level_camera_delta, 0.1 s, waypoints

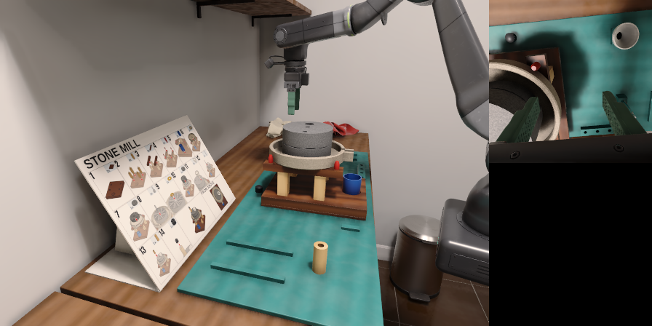R 160 198 1042, 1 100 0, 33 0 95, 74. Camera 1258, -1 35 94, 100 2 0

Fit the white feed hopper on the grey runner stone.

R491508548501499500500
